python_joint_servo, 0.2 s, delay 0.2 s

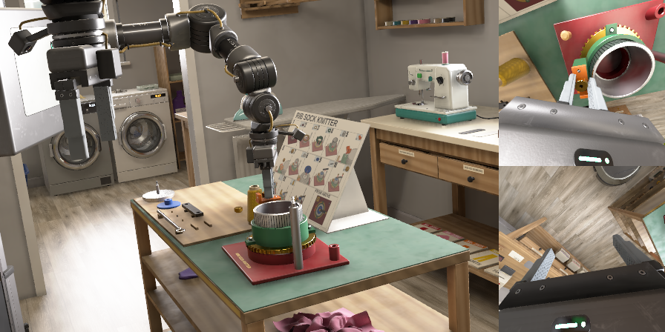R joints -15 128 14 116 -68 30 132, 396 -494 427, 0 0 -100, 0 100 0, 110. L joints 94 23 -123 87 -59 5 -28, 558 227 145, 0 0 -100, -3 -100 0, 23. Torso joints 916. Base. Camera 676 -1294 557, -10 97 -22, 99 8 -10
right.servo_j([-0.269, 2.234, 0.237, 2.018, -1.181, 0.524, 2.296])
right.gripper.move(0.110)
left.servo_j([1.636, 0.402, -2.145, 1.515, -1.027, 0.091, -0.482])
left.gripper.move(0.023)
torso.move(0.916)
base.move(0.000, 0.000, 0.000)

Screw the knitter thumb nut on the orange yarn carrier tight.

right.servo_j([-0.268, 2.234, 0.236, 2.019, -1.181, 0.524, 2.296])
left.servo_j([1.654, 0.391, -2.180, 1.524, -0.997, 0.103, -0.715])
left.gripper.move(0.038)
